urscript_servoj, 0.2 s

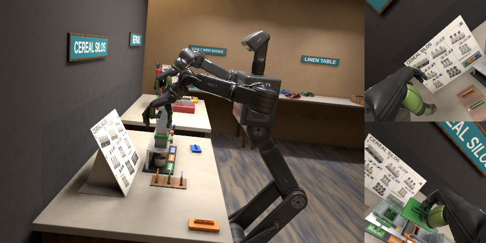R joints 111 7 -89 91 -106 89 -97, 488 69 361, -1 -1 -100, 100 2 -1, 8, tips 14 35 125, 24 57 126, 6 58 126, -10 42 56, -22 42 51. L joints 115 82 -106 109 80 -64 28, 474 401 290, 0 0 -100, -100 3 0, 67, tips 15 -6 125, 24 -88 126, 6 -88 126, -10 -40 66, -22 -40 59. Torso joints 426. Base. Camera 385 1697 605, 0 -97 -22, -99 -2 10
servoj([1.9307, 0.1187, -1.5545, 1.5831, -1.8454, 1.5562, -1.6989]) # right
rq_move(234) # right
set_thumb([0.014, 0.035, 0.125]) # right
set_index([0.024, 0.057, 0.126]) # right
set_middle([0.006, 0.058, 0.126]) # right
set_ring([-0.010, 0.042, 0.056]) # right
set_little([-0.022, 0.042, 0.051]) # right
servoj([2.0102, 1.4287, -1.8473, 1.8987, 1.3944, -1.1159, 0.4829]) # left
rq_move(76) # left
set_thumb([0.015, -0.006, 0.125]) # left
set_index([0.024, -0.088, 0.126]) # left
set_middle([0.006, -0.088, 0.126]) # left
set_ring([-0.010, -0.040, 0.066]) # left
set_little([-0.022, -0.040, 0.059]) # left
set_torso([0.426])
set_base([0.000, 0.000, 0.0000])

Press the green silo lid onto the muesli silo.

servoj([1.9164, -0.0183, -1.5724, 1.5090, -1.8691, 1.5574, -1.6160]) # right
rq_move(255) # right
set_thumb([0.017, 0.056, 0.117]) # right
set_index([0.022, 0.046, 0.122]) # right
set_middle([0.006, 0.048, 0.121]) # right
set_ring([-0.010, 0.042, 0.057]) # right
servoj([2.0106, 1.4273, -1.8470, 1.9001, 1.3937, -1.1170, 0.4858]) # left
rq_move(77) # left
set_little([-0.021, -0.040, 0.059]) # left
set_base([0.000, 0.000, 0.0002])
